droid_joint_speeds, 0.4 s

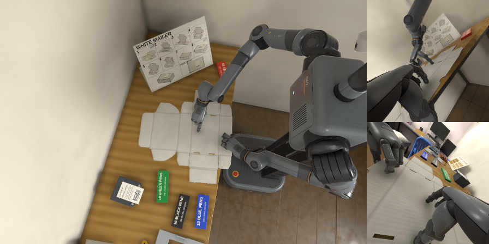R joints 35 43 -72 94 68 -32 -28, 472 -53 17, 0 2 -100, 24 97 2, 59, tips 16 -5 124, 28 95 126, 6 45 64, -13 42 57. L joints -41 8 -31 94 -49 9 34, 309 41 -2, 38 -23 -90, -77 46 -44, 28, tips 17 -16 108, 27 -77 109, 6 -44 75, -13 -40 67. Torso joints 803. Base. Camera 487 405 1309, 6 -33 -94, -99 -15 -1

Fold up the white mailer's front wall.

[0.00, 0.00, 0.00, -0.01, 0.01, 0.00, -0.01, 0.54, 0.000, -0.011, 0.000, 0.001, 0.010, 0.001, 0.000, 0.000, 0.000, 0.000, 0.003, 0.000, 0.36, 0.62, -0.46, 0.39, 0.20, -0.82, 0.45, 0.72, 0.000, 0.000, 0.000, 0.000, 0.000, 0.000, 0.000, 0.000, 0.000, 0.000, 0.000, 0.000, 0.000, 0.000, 0.000, 0.000]
